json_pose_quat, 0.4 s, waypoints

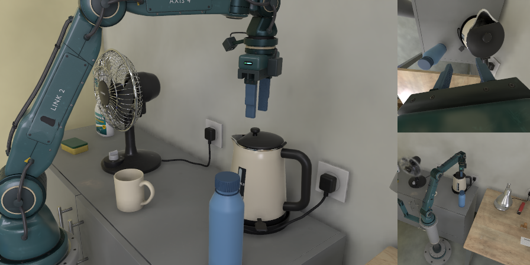R 466 -146 315, 0 0 -100, 94 34 0, 55. Camera -115 -686 536, 58 74 -33, 79 -61 0
{"arm": {"position": [0.466, -0.146, 0.315], "rotation": [0.002, -0.575, -0.818, -0.001], "gripper": 0.055}}

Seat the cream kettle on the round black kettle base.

{"done": true}
